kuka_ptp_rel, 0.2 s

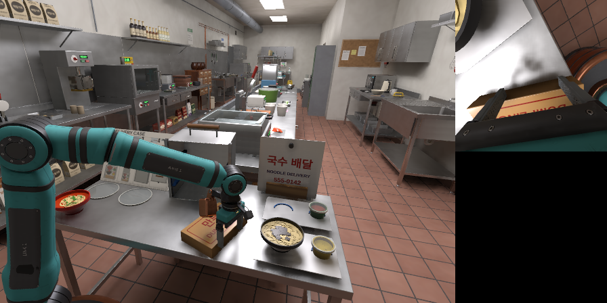R joints 71 7 107 0 67 -128, 266 -604 44, -1 0 -100, -84 54 1, 106. Base. Camera -412 -630 634, 93 5 -36, 6 -100 1

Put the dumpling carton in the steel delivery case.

PTP_REL {A1 -0.71, A2 -2.41, A3 2.77, A4 -0.05, A5 -0.39, A6 7.29}
